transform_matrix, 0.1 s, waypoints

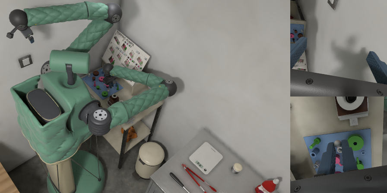R 501 154 150, 15 -7 -99, -99 -5 -14, 13. L 8 365 749, 23 51 -83, -12 86 50, 110. Base. Camera -418 -879 1713, 52 38 -76, 72 -68 15
right matrix: 0.038 -0.988 0.147 0.501 -0.996 -0.049 -0.070 0.154 0.076 -0.143 -0.987 0.150; gripper: 0.013
left matrix: -0.965 -0.120 0.232 0.008 0.016 0.859 0.511 0.365 -0.260 0.497 -0.828 0.749; gripper: 0.110
base: 0.000 0.000 0.000

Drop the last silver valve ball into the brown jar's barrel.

right matrix: 0.511 -0.859 0.036 0.477 -0.859 -0.512 -0.017 0.098 0.033 -0.022 -0.999 0.153; gripper: 0.011
left matrix: -0.965 -0.120 0.232 0.008 0.016 0.859 0.511 0.364 -0.260 0.497 -0.828 0.749
